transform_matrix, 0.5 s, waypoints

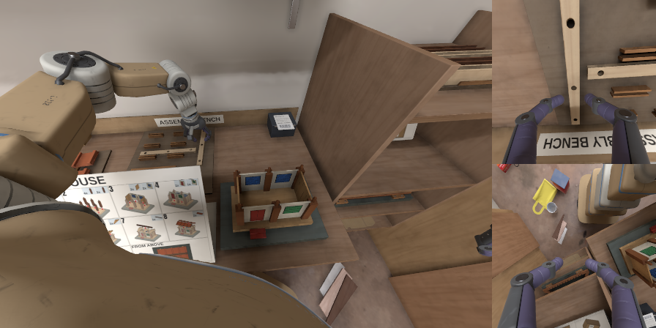R 293 -294 288, -1 0 -100, 1 100 0, 34, tips 0 -25 146, 0 25 147. L 509 457 56, 22 12 -97, -49 87 0, 31, tips 0 25 146, 0 -23 146. Base. Head 25 50. Camera 89 33 553, 58 27 -77, 42 -91 0
right matrix: -1.000 0.006 -0.008 0.293 0.006 1.000 0.002 -0.294 0.008 0.002 -1.000 0.288; gripper: 0.034; thumb: 0.000 -0.025 0.146; index: 0.000 0.025 0.147
left matrix: -0.842 -0.490 0.224 0.509 -0.474 0.872 0.125 0.457 -0.256 -0.001 -0.967 0.056; gripper: 0.031; thumb: 0.000 0.025 0.146; index: 0.000 -0.023 0.146
base: 0.000 0.000 0.000
head: 0.435 0.873

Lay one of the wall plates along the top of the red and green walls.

right matrix: -1.000 0.007 -0.009 0.293 0.007 1.000 0.002 -0.294 0.009 0.002 -1.000 0.288; thumb: 0.000 -0.026 0.146
left matrix: -0.843 -0.488 0.225 0.508 -0.471 0.873 0.127 0.456 -0.258 0.001 -0.966 0.027; gripper: 0.032; index: 0.000 -0.024 0.146
head: 0.433 0.873
